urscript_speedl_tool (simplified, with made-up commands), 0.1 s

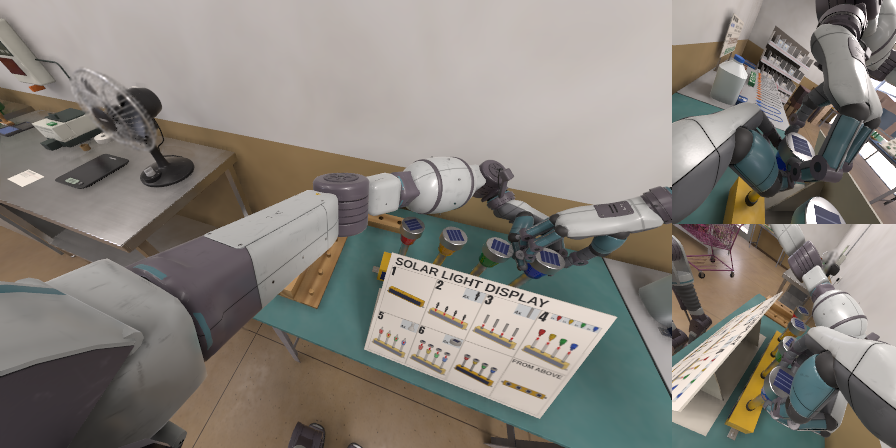R 478 427 276, 1 100 -1, -93 1 36, 48, tips 20 24 153, 34 94 155, 8 91 153. L 480 469 280, -21 44 -87, -97 0 24, 21, tips 21 -29 153, 23 -84 154, 9 -56 78. Base. Camera 693, 0 75 66, 100 0 0

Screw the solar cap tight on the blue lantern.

right: speedl(in_tool([0.000, 0.000, 0.000, -0.03, 0.08, 1.50]), a=5)
right: rq_move(184)
right: set_thumb([0.000, 0.000, 0.000])
right: set_index([0.000, 0.000, 0.000])
right: set_middle([0.000, 0.000, 0.000])
left: speedl(in_tool([0.000, 0.000, 0.000, 0.00, 0.00, 0.00]), a=5)
left: rq_move(243)
left: set_thumb([0.000, 0.000, 0.000])
left: set_index([0.000, 0.000, 0.000])
left: set_middle([0.000, 0.000, 0.000])
set_base([0.000, 0.000, 0.00])
